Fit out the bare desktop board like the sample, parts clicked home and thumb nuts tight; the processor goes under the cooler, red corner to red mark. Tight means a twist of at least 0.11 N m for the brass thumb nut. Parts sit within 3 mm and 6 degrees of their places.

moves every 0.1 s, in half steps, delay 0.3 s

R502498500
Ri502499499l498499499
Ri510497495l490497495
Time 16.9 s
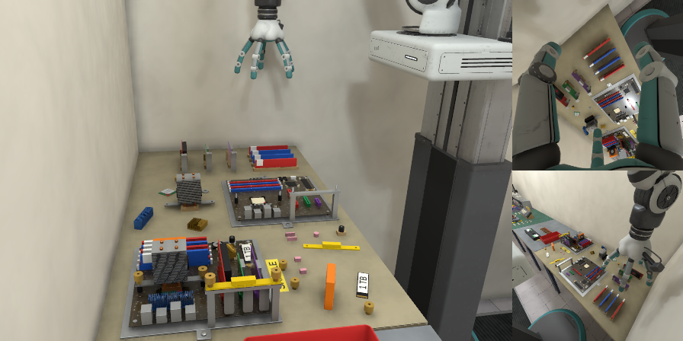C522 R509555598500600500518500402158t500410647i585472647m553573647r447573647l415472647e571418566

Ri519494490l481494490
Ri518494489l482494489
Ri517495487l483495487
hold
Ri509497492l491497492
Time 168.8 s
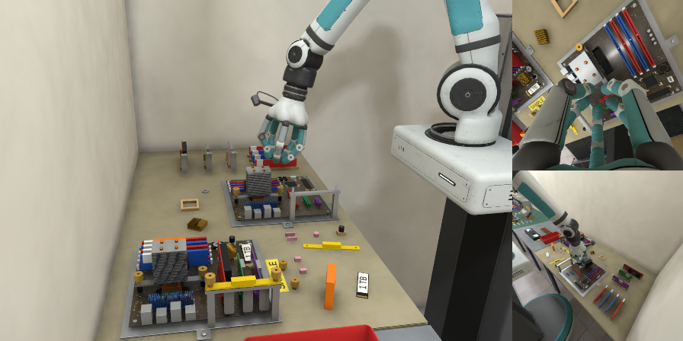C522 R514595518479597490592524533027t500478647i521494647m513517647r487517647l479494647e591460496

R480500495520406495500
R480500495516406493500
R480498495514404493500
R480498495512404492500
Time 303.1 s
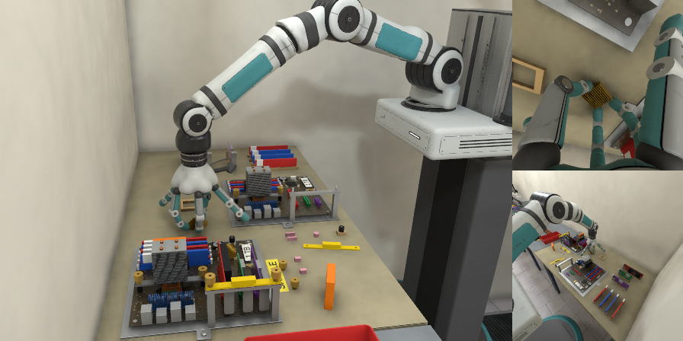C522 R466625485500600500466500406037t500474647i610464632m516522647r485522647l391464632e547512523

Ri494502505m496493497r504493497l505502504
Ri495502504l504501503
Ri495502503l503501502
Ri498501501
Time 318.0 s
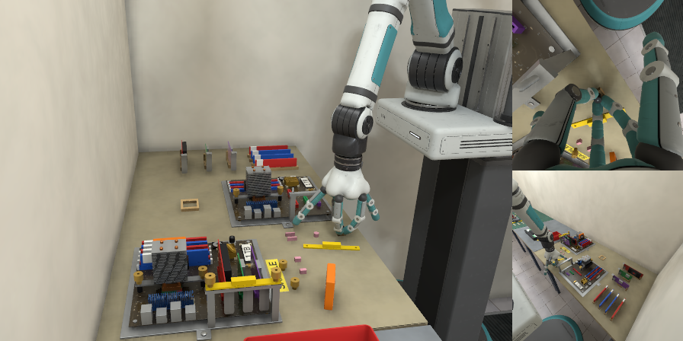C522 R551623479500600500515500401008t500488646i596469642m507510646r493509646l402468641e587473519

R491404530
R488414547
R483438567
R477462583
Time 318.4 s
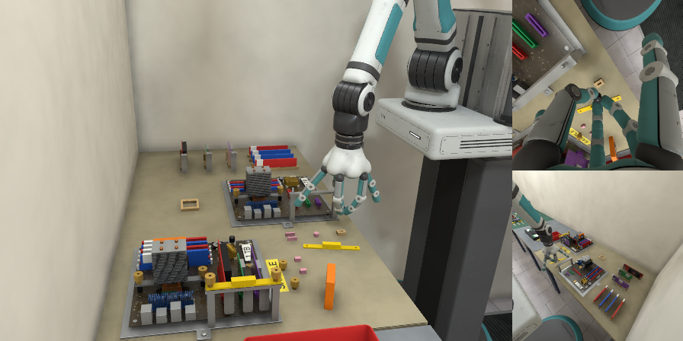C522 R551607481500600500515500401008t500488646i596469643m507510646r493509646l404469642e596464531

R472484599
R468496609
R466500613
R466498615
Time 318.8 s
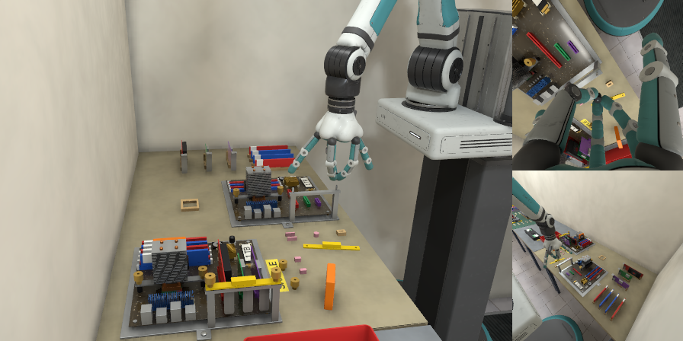C522 R546595497500600499516499401008t500488646i596469643m507510646r493509646l404469642e602459543

R468500617r508491493
R466500615
R468504611
R470512605502498500500
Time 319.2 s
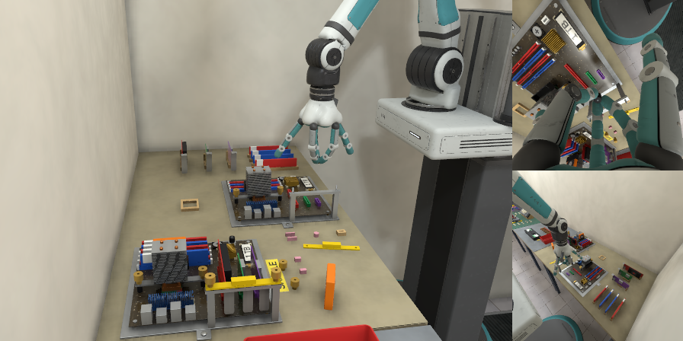C522 R539595522500600499515499401008t500488646i596469643m507510646r493509646l404469642e603458550

R475532589
R481552571
R486574549
R489584530
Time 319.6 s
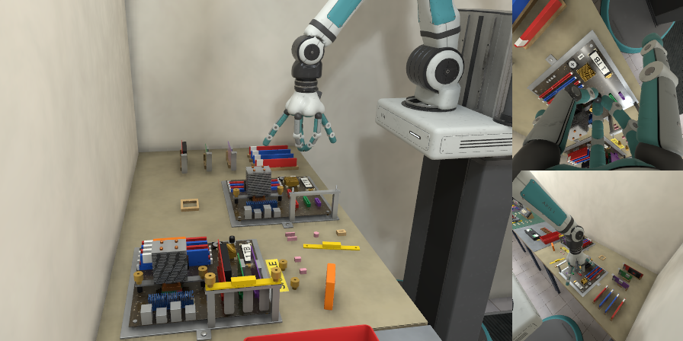C522 R532597545501600499516499401008t500488646i596469643m507510646r493509646l404469642e598459555

R495572514
R500552506
R504526502
hold
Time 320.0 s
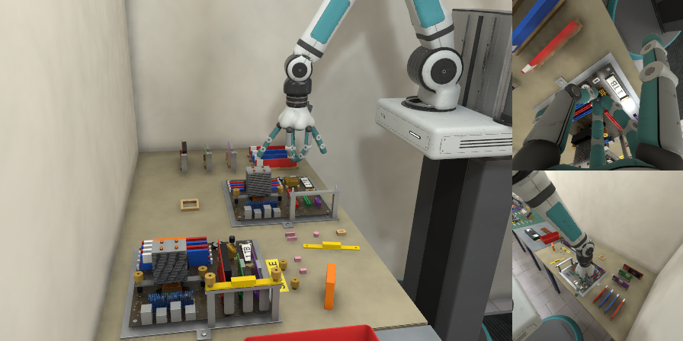C522 R529613554501600499516499401008t500488646i596469643m507510646r493509646l404469642e582465556

hold
hold
hold
hold
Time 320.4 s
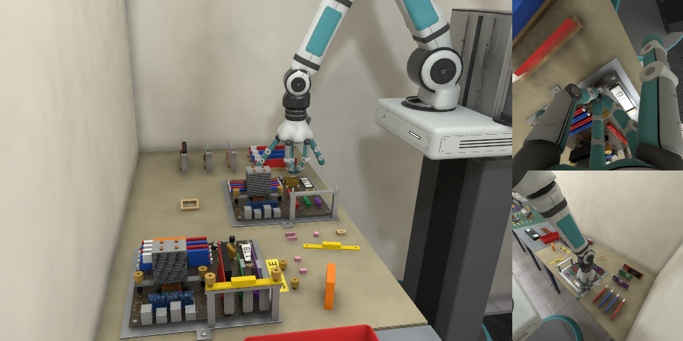C522 R529618555500600500516500401008t500488646i596469643m507510646r493509646l404469642e579467556

R502500502
R502502502
R502508500
R500512500
R500512502
R502510502
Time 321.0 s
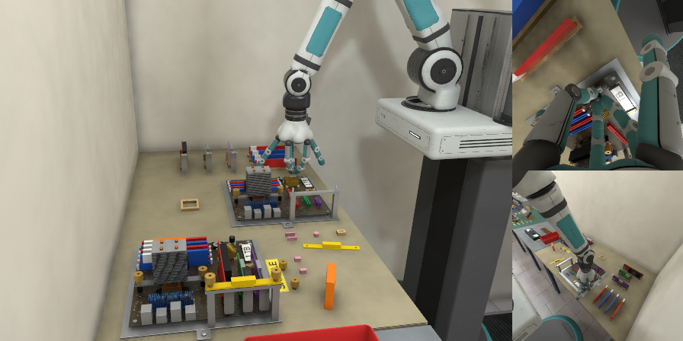C522 R529619555500600500516500401008t500488646i596469643m507510646r493509646l404469642e578467556

R502506502
R502504502
hold
hold
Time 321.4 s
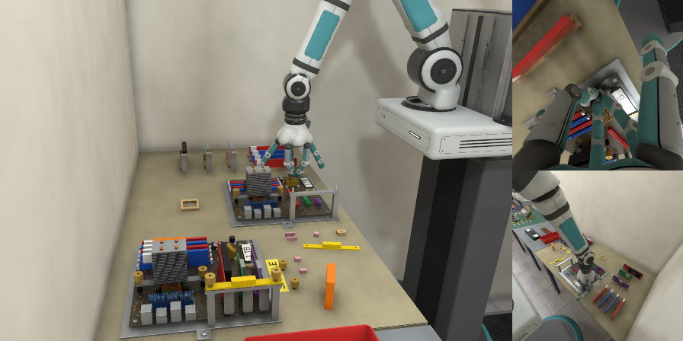C522 R529621555500600500516500401007t500488646i596469643m507510646r494509646l404469642e576469556

R502506502t500519487i501500499m487484486r512484487l498500499
R502512502t500530475m481475476r518476477l498499498
R502516502t500533472i500500499m480473473r519474474
R500520502i498501501m480473473l500500499
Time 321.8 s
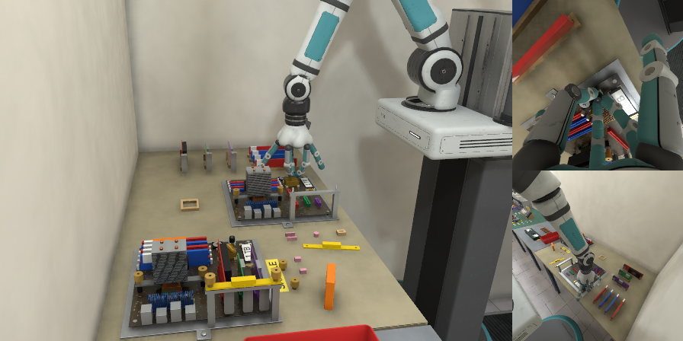C522 R529622555500600500516500401007t500488646i596469643m507509646r494509646l403469642e576469556

R502520502t500533471i496501502l504501502
R502520502502500500500i495502503l506502503
Rl506502503
hold
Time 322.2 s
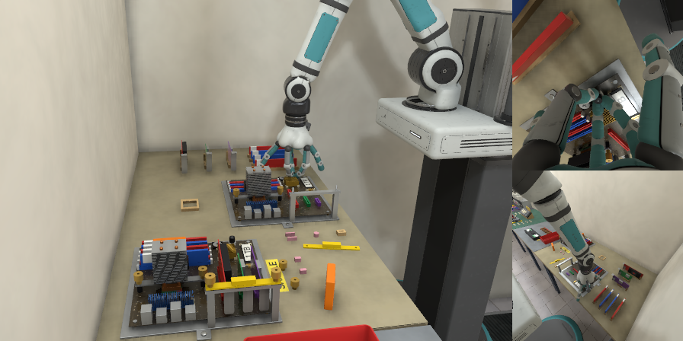C522 R529623554500600499516499401005t500489645i594469643m507509646r495508645l404468641e575469556

R502518502i498500500l503501502
R502508502
R502498502t500526480m484479482r514480483l501501500
R502496502t500510494i501500500m494492495r505492495l500500499
Rt500499500m500499500r500500499l499499499
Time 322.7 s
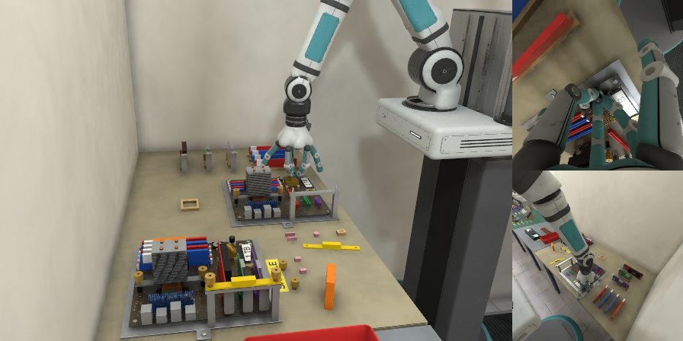C522 R529623555499600499516500401005t500489645i589471645m507509646r495508645l410470645e576469556

Rm501500500r500500499
Rt500500499r500500499
Rt500500499m500500499r500501499
Rt500499499m501501499
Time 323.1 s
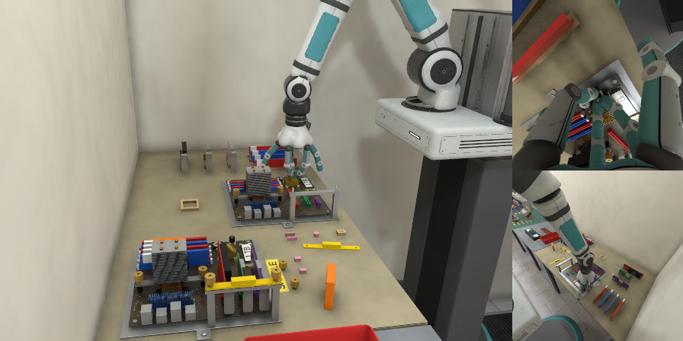C522 R529622555500600500516500401009t500487646i590471645m508510647r493509646l410470644e576469556

hold
Rr500501500
hold
Rt500501500r500501500
hold
Rr500502500
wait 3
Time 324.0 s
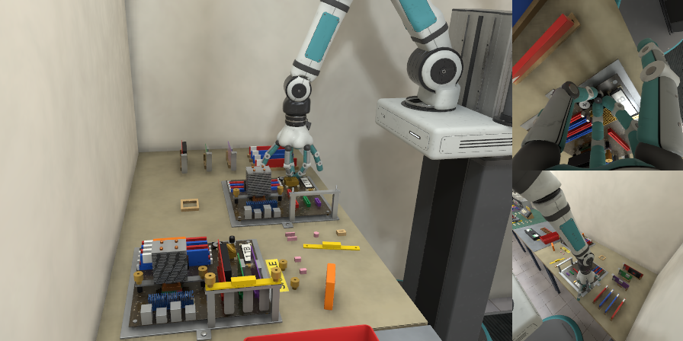C522 R529622555500600500516500401012t500486645i590471645m509512646r493510644l410470644e576469556

hold
Rr500502501
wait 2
R502484500
R502468500
R502460500r500500501
R500462502t500499501i510497494m501501500r498501501l490497495
R500478502t500498502i513496492l487496492
R500492502t500497502i513496492m501502501r498501501l487496492
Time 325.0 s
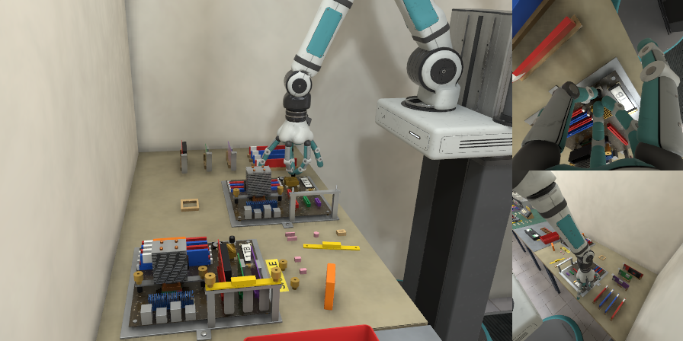C522 R530617554500600500516500401012t500486645i590471645m509512646r493512645l410470644e581466556

Rt500498501i512496492l488497491
Ri510497493r499501500l490497493
Rt500499500i507498494r499501500l493498494
Rt500489504m506509504r493509504
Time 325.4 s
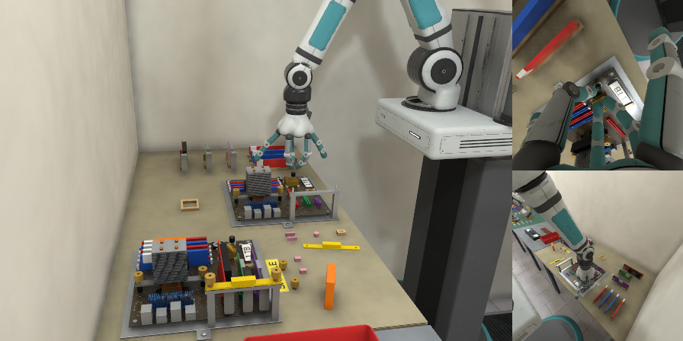C522 R529614555500600500516500401017t500484647i605466636m510513646r491513647l395465635e584465556

Rt500466507i503499497m520528507r479528507
Rt500443503m534546503r466546503
Rt500443496m535548496r465548496l499500499
Rt500461493i503499497m525534493r475534493
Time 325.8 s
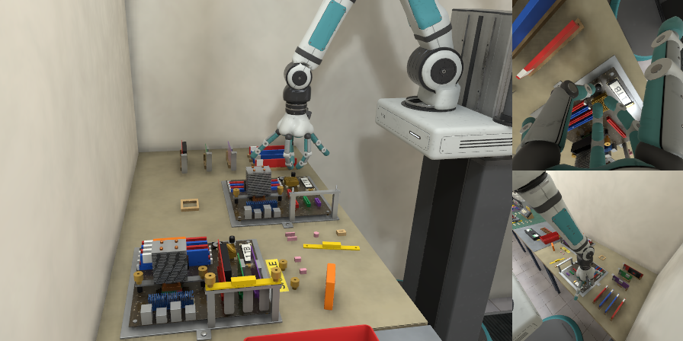C522 R529614555500600500516500401043t500469651i610465632m517524651r483523651l388463630e583465556

hold
hold
Ri503499497
Rt500501500i502499498r500501500
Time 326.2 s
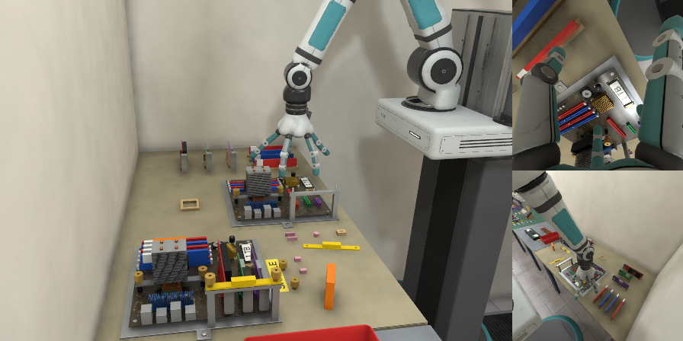C522 R529614555500600500516500401158t500412647i611464631m552571648r449570648l387463629e583465556

Rt500509500m498497500r502497500
R502496502t500512500m496494500r504494500
R502492502t500511500m494492500r506492500
R500492502t500507499m494492499r506492499
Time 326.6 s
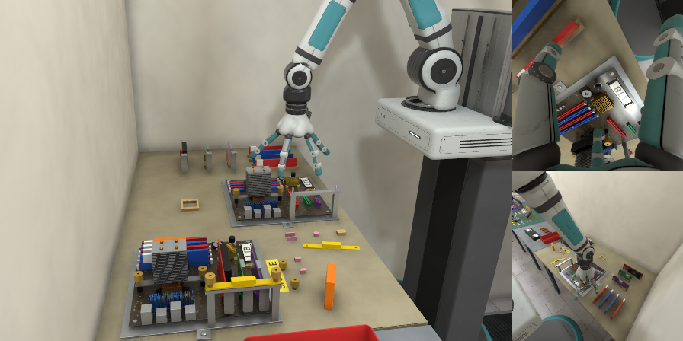C522 R529614555500600500516500401158t500413647i612464630m552572647r448572647l387463629e583465556

R500492504t500505499m494492499r506492499
R500490506t500504500m494492500r506492500
R500490506t500505500m494492500r506492500
R498490508t500506500m494491500r506491500
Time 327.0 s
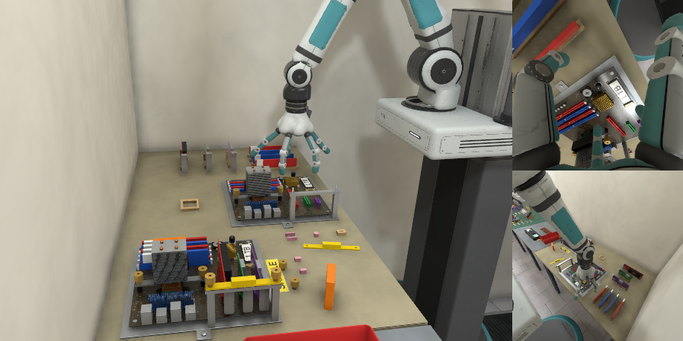C522 R529612555500600500516500401134t500426647i612464630m544561647r456561647l387463629e585464556

R496490508t500507500m493491500r507491500
R498492510t500507500m493491500r507491500
R498492512t500507500m493491500r507491500
R496492512t500508500m493491500r507491500
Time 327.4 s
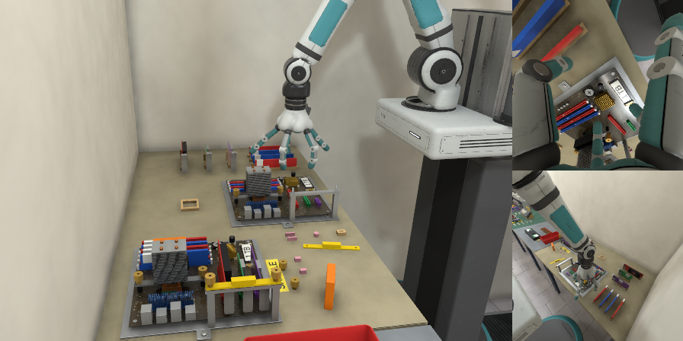C522 R528610556500600500516500401112t500433647i612464630m537551647r463550647l387463629e586464557

R495494514t500508500m493491500r507491500
R495494516t500508500m493490496r507490496
R495494516t500509500m493490492r507490492
R495494518498500500500t500510500m494491489r506491489
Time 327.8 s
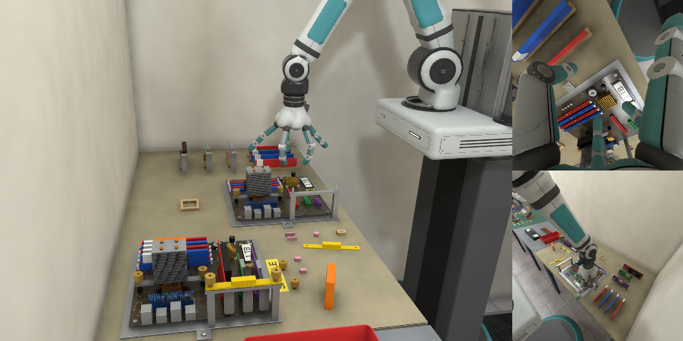C522 R527609559500600500516500401088t500443647i612464630m529540647r471540647l387463629e586463558

R495494520t500510497m494492490r506492490
R493496522t500511493m494492494r506492494
R493496522t500511490m494492497r506492497
R491496522t500510489m494492499r506492499
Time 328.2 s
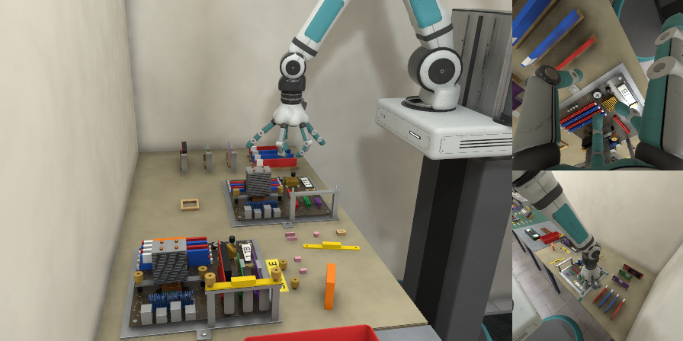C522 R526608562500600499516499401059t500455646i612464630m520527636r480527635l387463629e586464560

R491496522t500510493m494492500r506491500
R493498524t500509497m497495500r503496500
R493498524t500507499m497495499r503495499
R491498524t500506499m497496499r503496499
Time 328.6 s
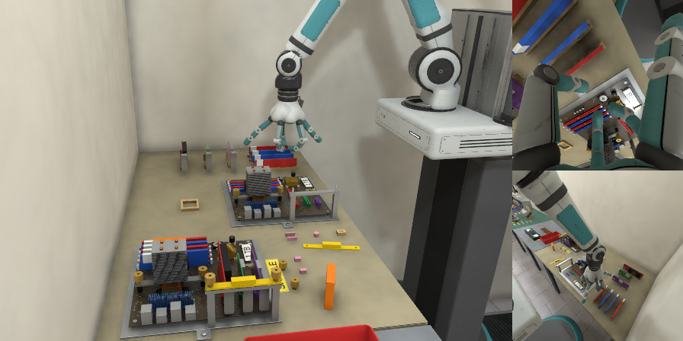C522 R524608567500600499516499401034t500469634i612464630m513518633r487518633l387463629e585464561

R491498522498502500500t500505500
R493498522t500505500
R493500524t500505500
R491500524t500505500
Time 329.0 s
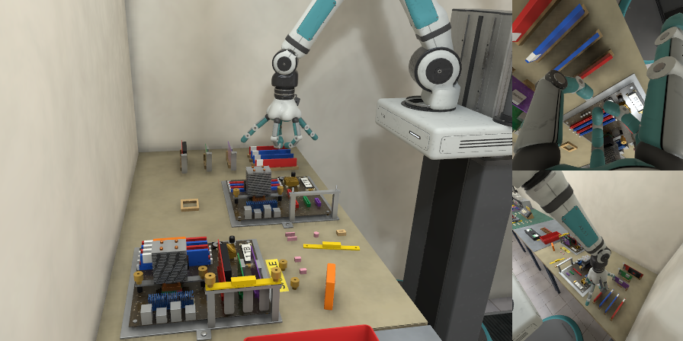C522 R521607572500600499516499401020t500477633i612464630m509513632r491513632l387463629e584465563

R491500522t500501499m499499499r501499499l500500501
R493500522t500505496i498500501m497495497r503496497l503501503
R493500522t500501500i501500499m500499500r500500501l501500501
R493500520t500504499i500500499m499498499r501498499l501500501
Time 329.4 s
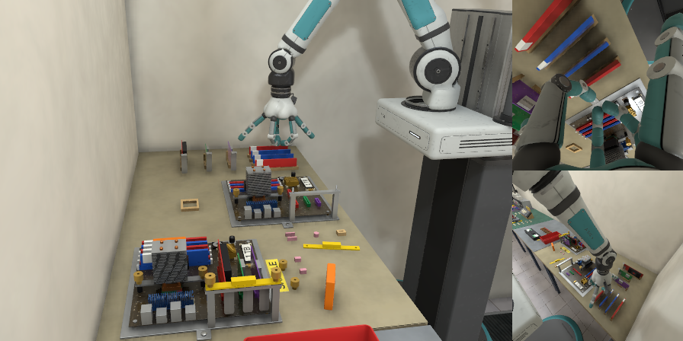C522 R519608577500600498515498401015t500483632i612464630m509512632r491512632l387463629e582466566

R493500520t500500502i504499496m501503502r498502502l496499496
R493500518498500500500r499502501l497499497
R495500516i504499496
R497502516
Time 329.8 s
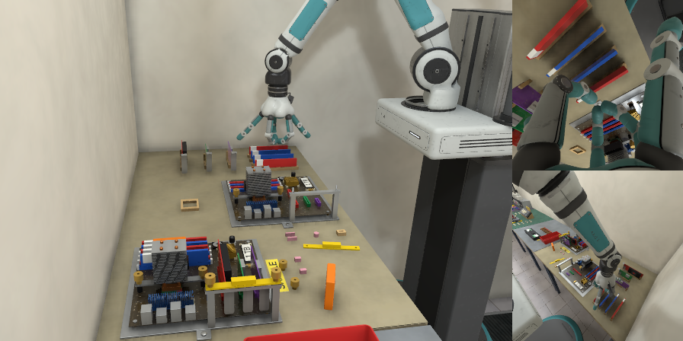C522 R517608582500600498515498401010t500486631i609465633m508510631r492510631l389464631e580467568

R495502516
R495502514
R496502512
R498502510
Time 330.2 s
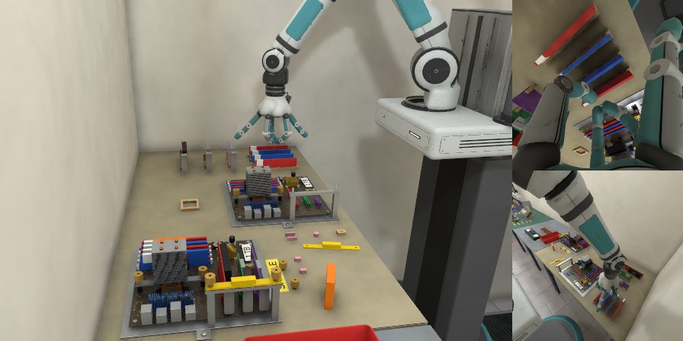C522 R516609585500600497515497401014t500485632i609465633m508512633r491512632l389464631e579468570

R498504510
R498504508
R498504506
R500506506
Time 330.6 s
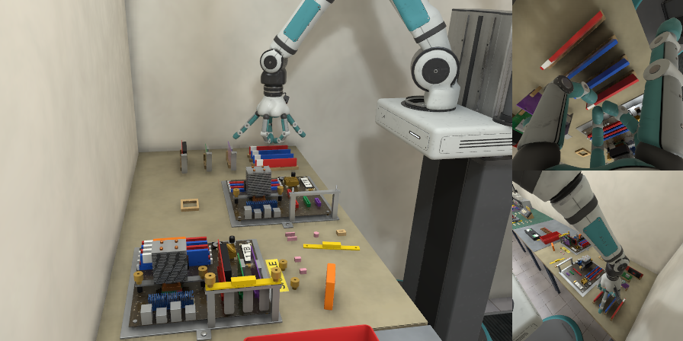C522 R515610588500600497515497401014t500485632i609465633m508512633r491512632l389464631e577469571

R502508504
R502508502
R502508500
R502506500
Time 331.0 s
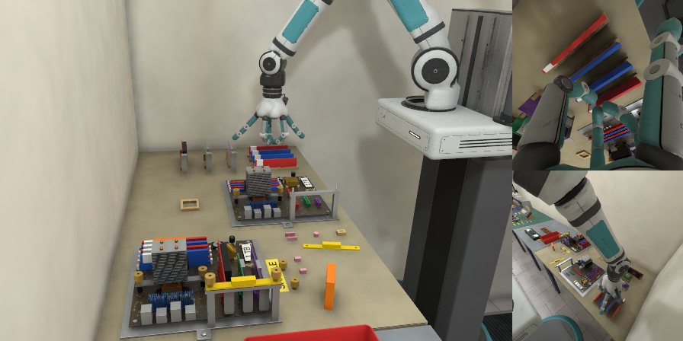C522 R514611589500600497515497401014t500485632i609465633m508512633r491512632l389464631e576470572

R502504500
R502504500
hold
hold
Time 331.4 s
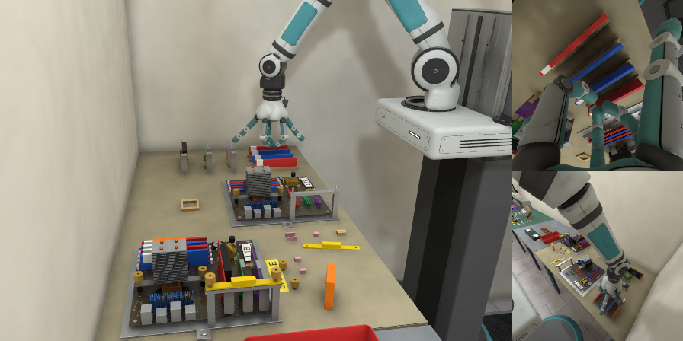C522 R514613589500600497515497401014t500485632i609465633m508512633r491512632l389464631e575471572

R502500500
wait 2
R502500502
R506510500
R510520500
R512522500500498500500
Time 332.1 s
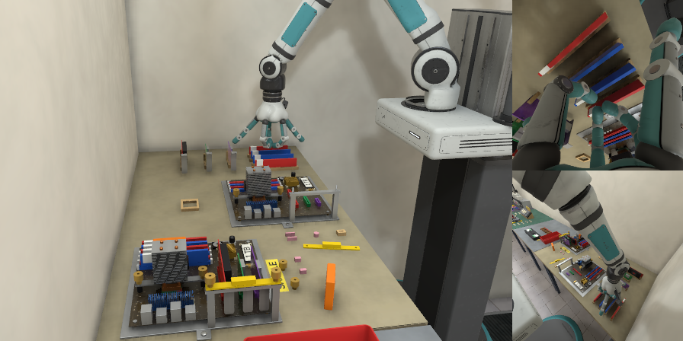C522 R514614589500600497515497401014t500485632i609465633m508512633r491512632l389464631e574471572

R510520500
R506518500
R504516500
hold
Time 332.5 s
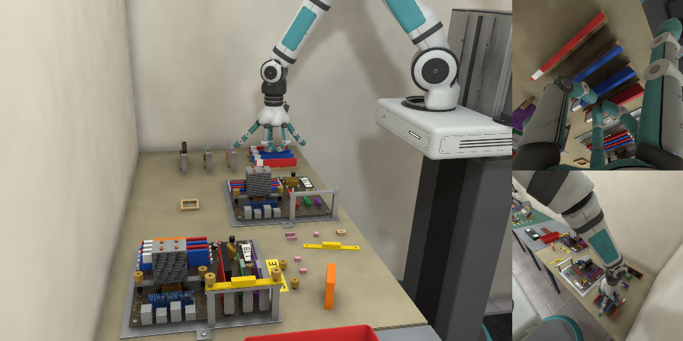C522 R516618589500600497516497401014t500485632i609465633m508512633r491512632l389464631e572473573

Rt500501500m499498500r501499500
Rt500505500m497496500r503496500
Rm497496500
Rt500505500m497495500r503496500
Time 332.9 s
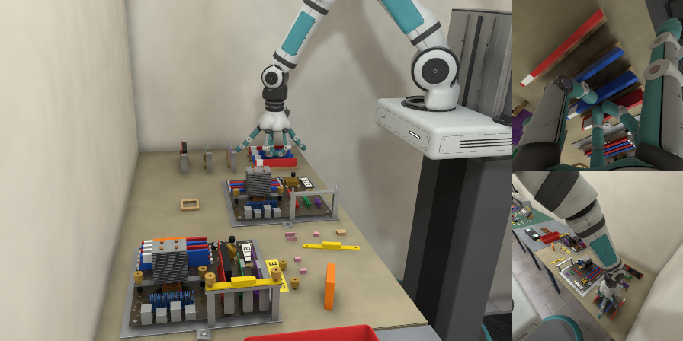C522 R516621589500600497516497401014t500485632i609465633m508512633r491512632l389464631e571474573

Rt500505500m497495499r503496499
Rt500501500m499499499r501499499
Rt500502497i503499497m498498496r502498497l499500499
Rt500504495i500499500m497496495r503496496l502501502
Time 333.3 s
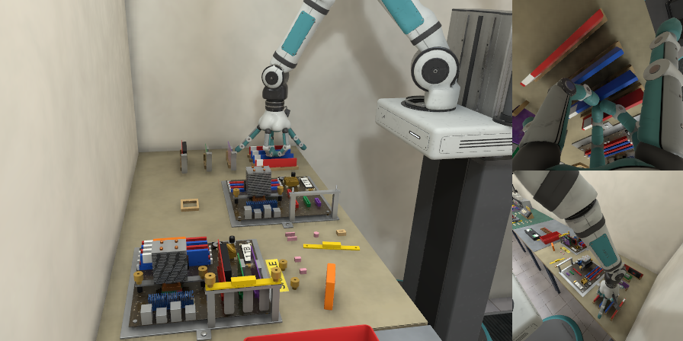C522 R516621589500600497516497401005t500490633i609465633m507509634r493509634l389464631e571474573

Ri496501503r503496496l506502505
Rt500505496i495502504l507502506
Ri494502505l507502505
Ri494502504l506502505
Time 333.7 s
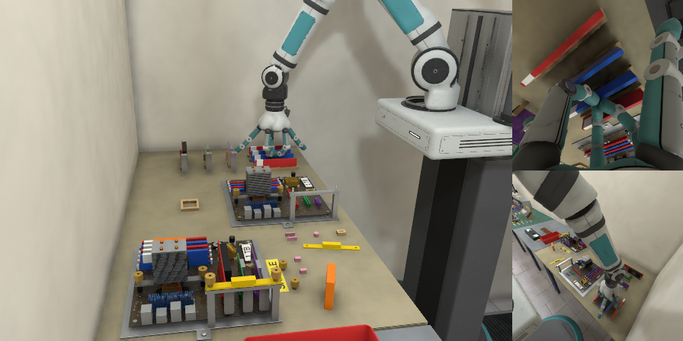C522 R516621589500600497516497401005t500490633i608465634m507509633r493509633l390465632e571474573

Ri494502504m496495496l505502503
Rl505502503
Ri495502503
R500496500l505502503
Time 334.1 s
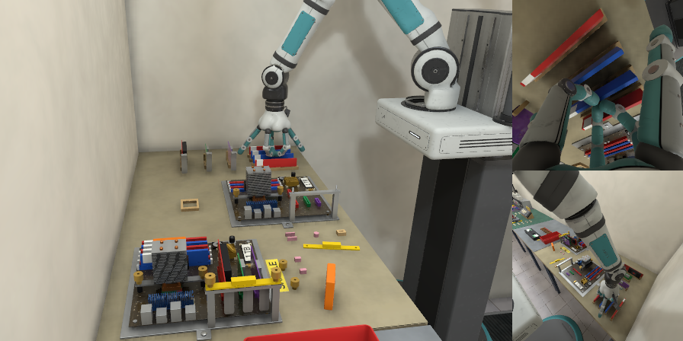C522 R516621589500600497516497401005t500490633i600467639m507509633r493509633l399467639e571474573

R502480500i496501502l506502503
R502460498i497501502
R503448486i497501502l504501502
R505450468l504501502
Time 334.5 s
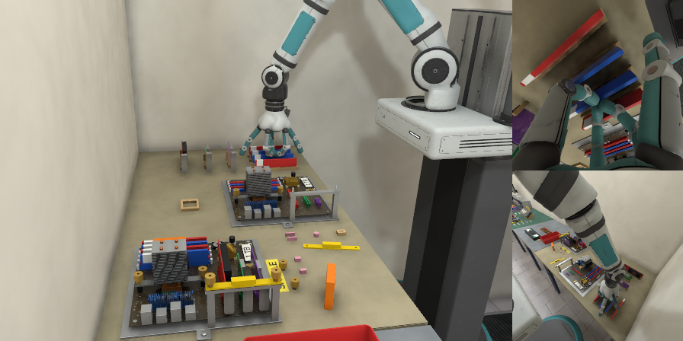C522 R516620589500600497516497401005t500490633i595469642m507508633r493509633l404469642e572473573

R510466444498500498500i499500500r503496497
R515484423
R516494403498500500500
R510496392i498501501
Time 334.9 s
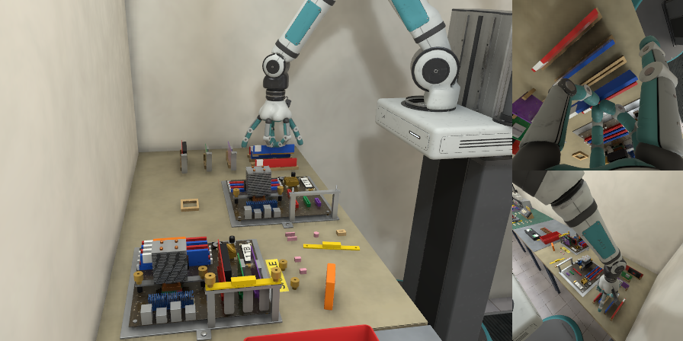C522 R517610584500600497516497401005t500490633i592470644m507508633r493509633l410471645e579468568

R488498390496500500500
R464498395
R444500402
R439500410496500498500
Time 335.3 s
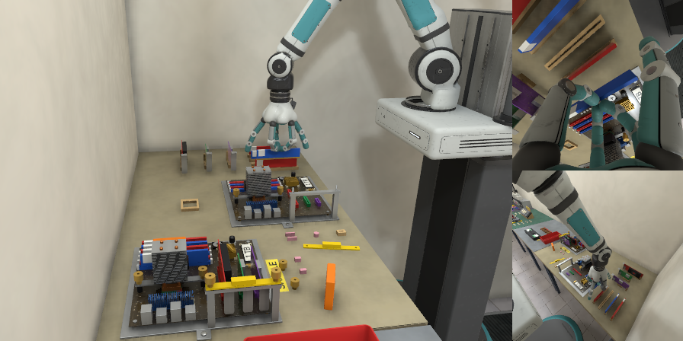C522 R519609562501600497516497401005t500490633i591470644m507508634r493509633l411471645e580466559

R445504424
R460512441
R479522465
R491528486498500502500
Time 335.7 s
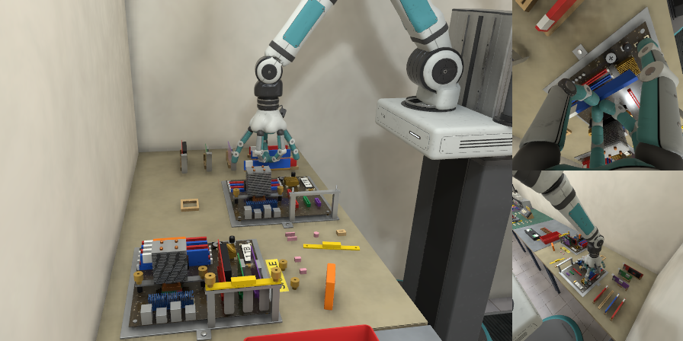C522 R507609540502600495516495401005t500490633i590471645m506508634r493509633l411471645e572472551

R498518498
hold
R502498502
hold
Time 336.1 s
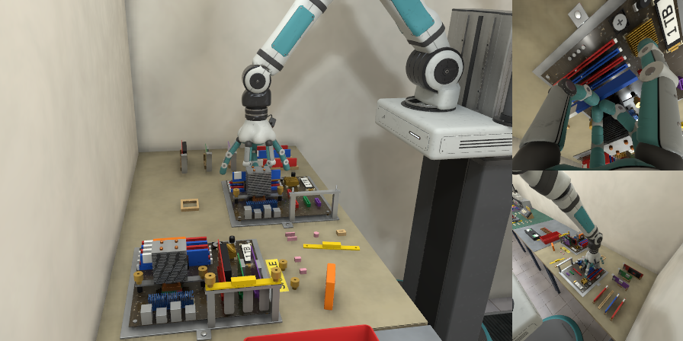C522 R502615533501600494516494401005t500490633i590471645m506508634r493509633l411471645e567475548

hold
R500504502498498504500
R498510502498498506500
R500510502
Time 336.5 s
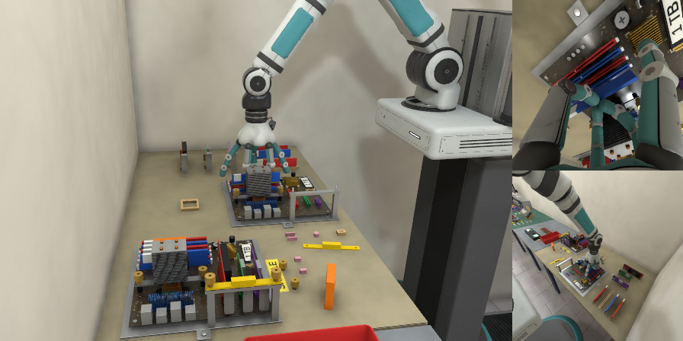C522 R502615533501600494516494401005t500490633i590471645m506508634r493509633l411471645e567475548

R502508502
R502506502
hold
R502500502
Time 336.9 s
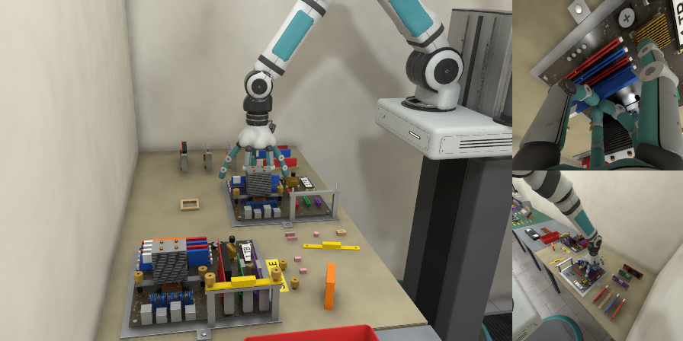C522 R502617533499600493517494402005t500490633i590471645m506508634r493509633l411471645e567476548

R504500502
R506500502
hold
R502500502500500498500
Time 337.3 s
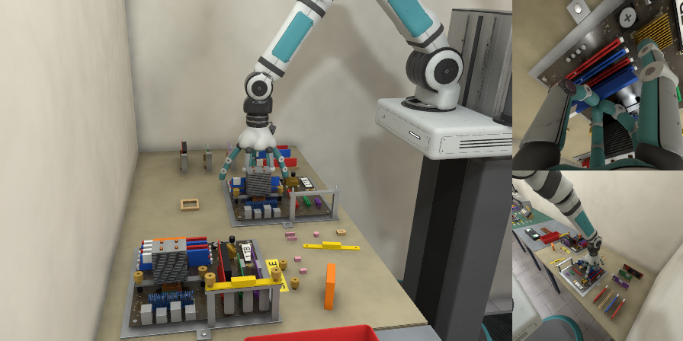C522 R502618533499600493517494402005t500490633i590471645m506508634r493509633l411471645e566476548

R500502502500500496500
R500502502502500496500
R500500502502500496500
R500500500
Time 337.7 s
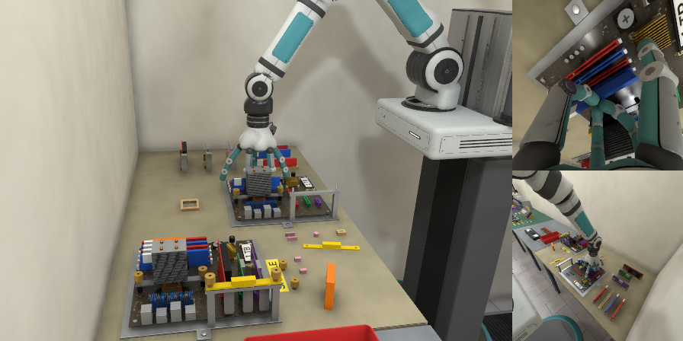C522 R502618533500600493517494402005t500490633i590471645m506508634r493509633l411471645e566477548

hold
Rt500506495i499500500m497495495
Rr502497497
hold
